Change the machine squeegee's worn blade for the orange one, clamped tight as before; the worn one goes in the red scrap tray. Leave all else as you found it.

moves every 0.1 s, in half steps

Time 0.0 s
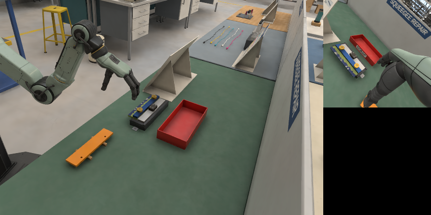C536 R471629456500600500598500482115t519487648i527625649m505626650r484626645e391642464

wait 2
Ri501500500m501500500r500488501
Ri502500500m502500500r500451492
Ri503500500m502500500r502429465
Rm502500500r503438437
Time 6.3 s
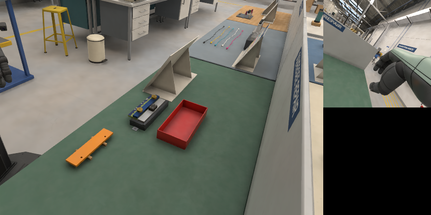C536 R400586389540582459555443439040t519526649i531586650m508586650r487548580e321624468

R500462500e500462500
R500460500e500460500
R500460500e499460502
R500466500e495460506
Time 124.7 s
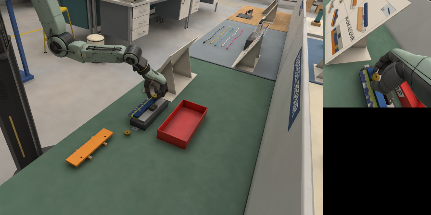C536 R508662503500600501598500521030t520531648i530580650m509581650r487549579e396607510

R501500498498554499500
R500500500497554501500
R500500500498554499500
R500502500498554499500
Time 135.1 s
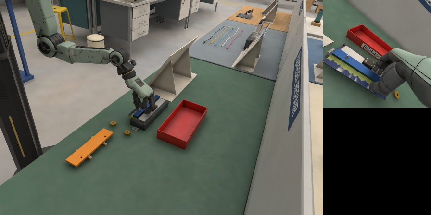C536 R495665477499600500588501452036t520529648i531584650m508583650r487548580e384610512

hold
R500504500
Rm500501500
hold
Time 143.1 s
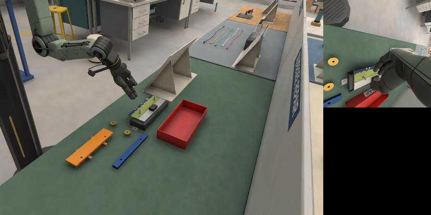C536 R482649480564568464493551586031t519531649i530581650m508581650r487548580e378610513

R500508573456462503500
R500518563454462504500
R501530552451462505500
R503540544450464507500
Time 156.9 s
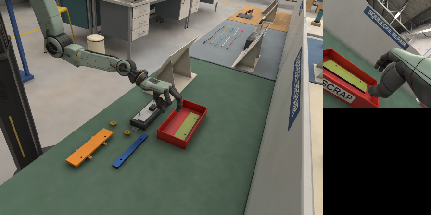C536 R523649456544585472576447462061t519516648i531596650m508597650r487548579e392608509

R401502456497502505500
R403502452496504507500
R405504449495504506500
R407504445495502506500
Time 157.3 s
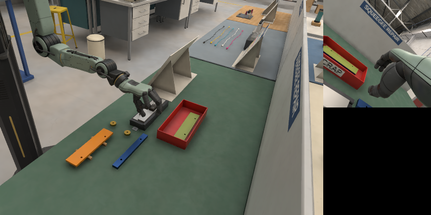C536 R504649447541586469577449462061t519516648i531596650m508597650r487548579e378610513

R406504443495502506500
R409506440495504506500
R411506436496504505500
R412506435497504505500
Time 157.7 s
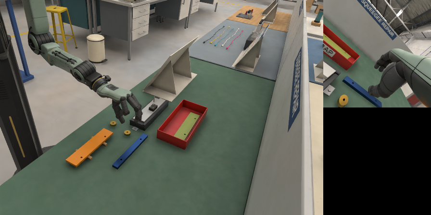C536 R481649432537586465579451463061t519516648i531596650m508597650r487548579e371610518

R412506435496504507500
R414508434497502510500
R414512434503502513500
R418518435510504516500
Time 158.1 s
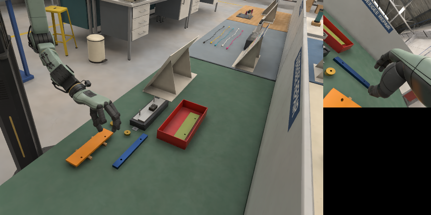C536 R464650420533587464581454463061t519516648i531596650m508597650r487548579e371610519

R424524441518502522500
R432530447529502527500
R438536450537502534500
R448536457539502535500
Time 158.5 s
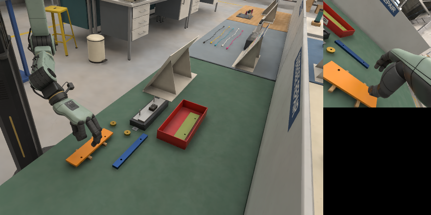C536 R445658407515598483587479455061t519516648i531596650m508597650r487548579e377610506

R459528466532502529500
R473518478522502520500
R488506492
hold
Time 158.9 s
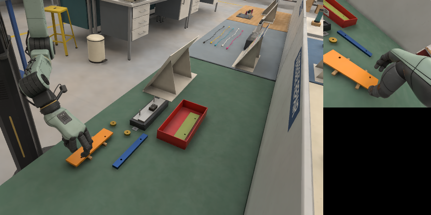C536 R438662403501600500588499453061t519516648i531596650m508597650r487548579e381608494

hold
hold
R501520498
R500536500
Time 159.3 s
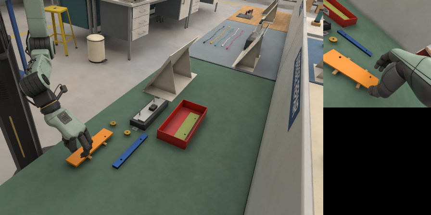C536 R438664403500600500588500453061t519516648i531596650m508597650r487548579e381608494

R500540500
R500540500
R499534502
R500526500
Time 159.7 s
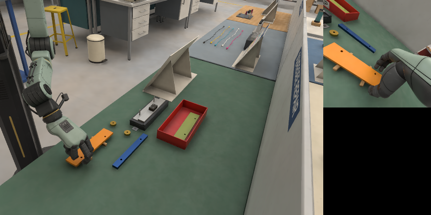C536 R438672403500600500588500453061t519516648i531596650m508597650r487548579e381608494

R498514499
hold
hold
hold
Rt500505500i500496500m500497500
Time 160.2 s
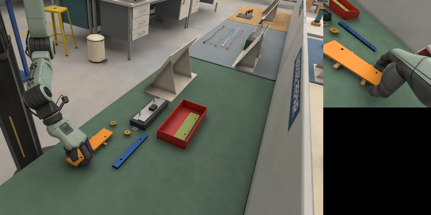C536 R438674403500600500588500453061t519516648i531596650m508597650r487548579e381608494

Rt500506500i500495500m500495500
Ri500495500
Rt500504500i500495500m500495500
Rt500503500i500495500m500495500
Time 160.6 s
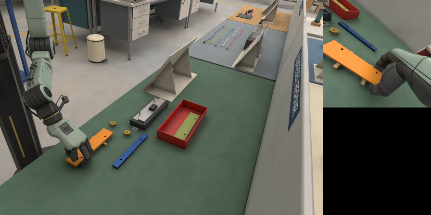C536 R438674403500600500588500453052t519521648i531591650m508592650r487548579e381608494

Rt500498500i500499500m500495500
Rt500505499i500497499m500498499
Rt501517497i499493498m500495498r500500497
Rt502529494i499488497m500490496r500500496
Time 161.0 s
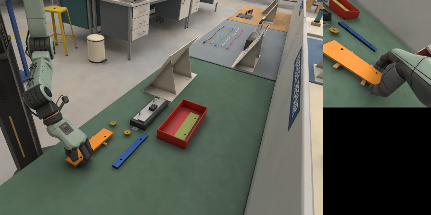C536 R438674403500600500588500453049t520522648i531589650m508589649r487548579e381608494

Rt502529494i499486498m500488497
Rt502529493i499485497m499486496r500500497
Rr500500497
Ri498484497r500500497
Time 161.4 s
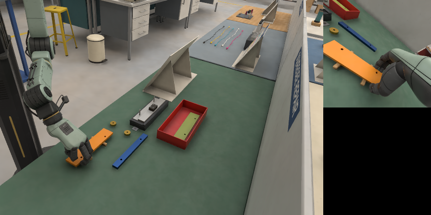C536 R438674403500600500588500453046t519523648i531589650m508589649r487549574e381608494

Rr500501497
Rr500501497
R500488500
R500470500r500501497
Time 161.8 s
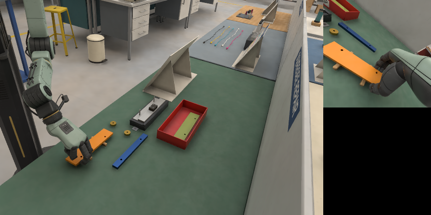C536 R438672403500600500588500453046t519523648i531589650m508589649r487550571e381608494

R502450501
R502432501502500501500
R508424511t503529493i499485497m500487497r500501498
R521426530503500499500
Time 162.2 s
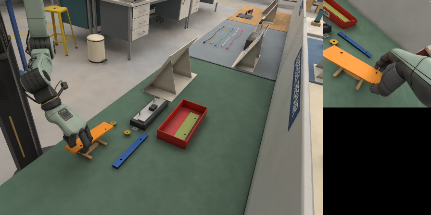C536 R439659404500600500588500453046t519523648i531589650m508589649r487550568e381608494

R537446552504500497500
R551474569
R559492580504500500500
R560498583
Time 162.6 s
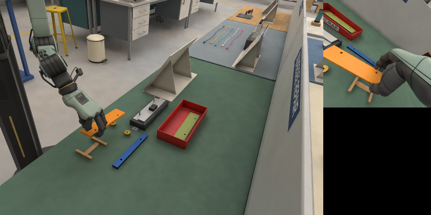C536 R449652418500600502588500452046t519523648i531589650m508589649r486551567e380609502

R558498582504500497500
R556500581
R558500582504500497500
R560498583
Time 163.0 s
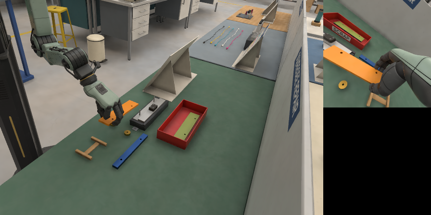C536 R464652439501600503588501452046t519523648i531589650m508589649r486551567e378610510

R559498580504500497500
R559500580
R558500582
R558500582504500497500
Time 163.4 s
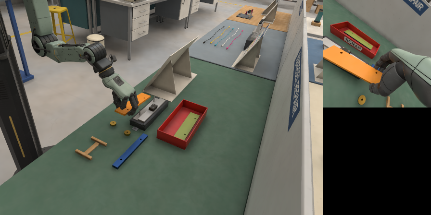C536 R477652457502600504587501452046t519523648i531589650m508589649r486551567e377610513

R556504576
R552510570504498497500
R540518555
R524526534
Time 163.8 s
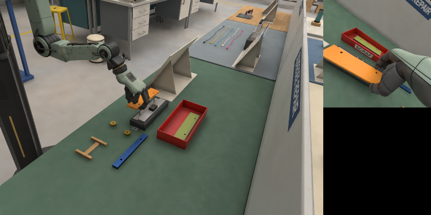C536 R488655471502600505588500452046t520523648i531589650m508589649r486551567e379610513

R510522516
hold
hold
hold
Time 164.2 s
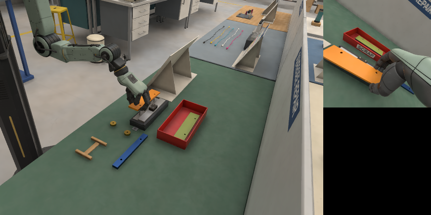C536 R488657473503600506588500452046t520523648i531589650m508589649r486551567e379610513

hold
R493502501504504497500
R486504502504506497500
R490504502503504499500
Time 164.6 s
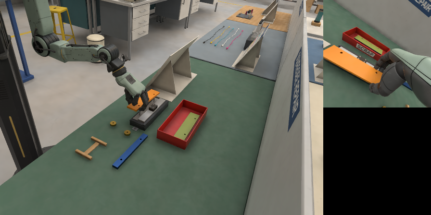C536 R487658473504600507587500450046t520523648i531589650m508589649r486551567e377610514

R500504500
R504504500
R506504501
R504504500
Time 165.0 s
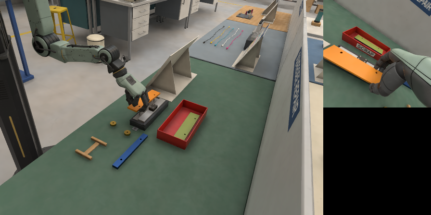C536 R487659473504600507586500450046t520523648i531589650m508589649r486551567e378610514

R503504499501498498500
R501504498501496498500
R502504496
R504504497500496500500
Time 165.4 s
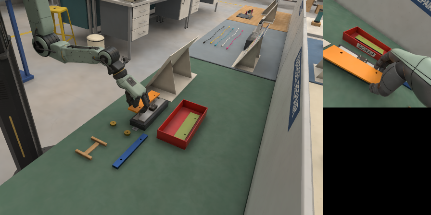C536 R488660472504600508587500451046t520523648i531589650m508589649r486551567e378610513

R504504497
R501506498
R500508500
hold
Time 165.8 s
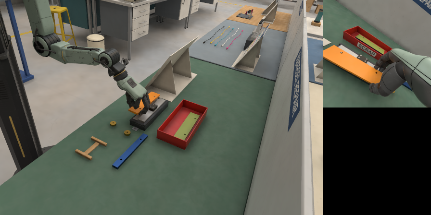C536 R489662472504600507588500452046t520523648i531589650m508589649r486551567e379610513

hold
hold
R500504500497498501500
R501508503495498502500
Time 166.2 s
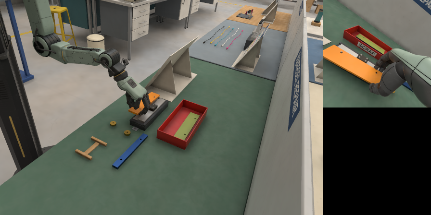C536 R489663472503600506588500453046t520523648i531589650m508589649r486551567e379610513

R501510503494500504500
R500512504493500505500
R501510503494500504500
R501506503495500502500
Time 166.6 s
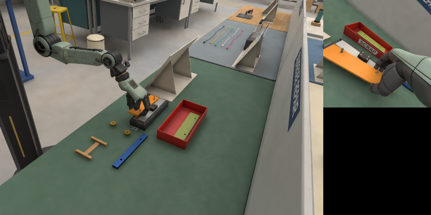C536 R489665472500600501588500453046t520523648i531589650m508589649r486551567e379610513

hold
R500500500
hold
R500500500
Rt502522495i499488498m500490498
Rt501508499i500496499m500497499
Rt500499500i500501500m500501500
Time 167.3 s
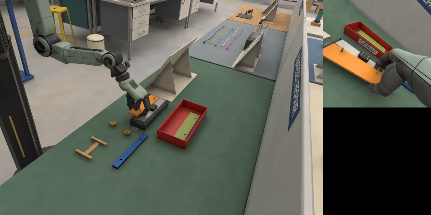C536 R489665472500600500588500453047t520523648i531589650m508589649r486551567e379610513

R499498502
R499494502t500499500i500501500m500501500
R500482500i500501500
R499468497499500497500t500499500i500502500m500502500
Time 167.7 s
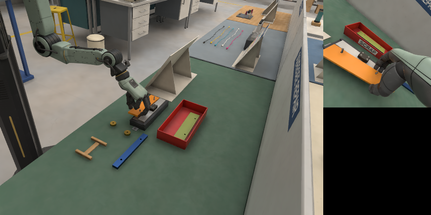C536 R489664473500600500588500453051t519521649i531591650m508591649r486551567e379610513

R497452487492500485500t500498500r500499503
R494446477483500472500t500499500m500501500r500499506
R491458460477500464500r500499506
R492476445476500462500r500499507
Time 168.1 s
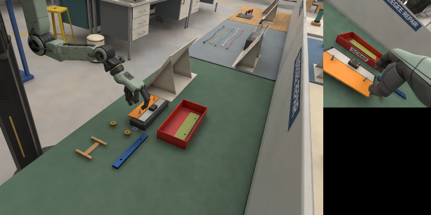C536 R488653467519598489586478454054t519520649i531592650m508592650r487550572e371610517

R492488434478500463500r500499506
R493496428481500466500r500499506
R495498420484502474500
R497500407
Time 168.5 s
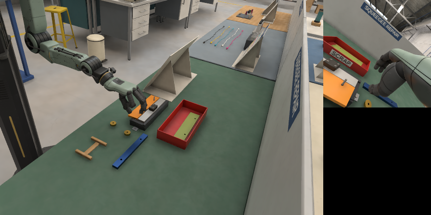C536 R488651450542588476578452459054t519520649i531592650m508592650r487549579e367610520

R497504401501502503500
R501510402512500521500
R506514407521500535500
R506528420524502541500
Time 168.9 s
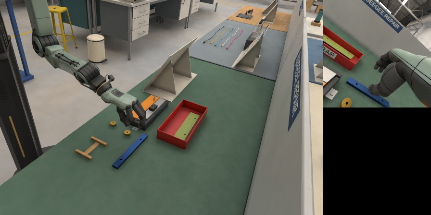C536 R488653429530594483583466456054t519520649i531592650m508592650r487549580e382610507

R506542438524502543500
R505544462519500538500
R503540481515500529500
R501526494508502515500
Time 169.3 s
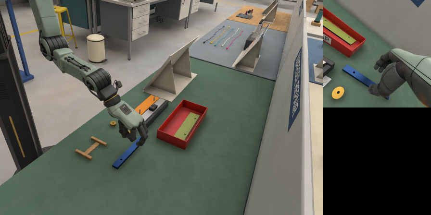C536 R488663420502600499588498453054t519520649i531592650m508592650r487549580e397605492

R502508501502502505500
hold
hold
R500514500t500501500i500499500
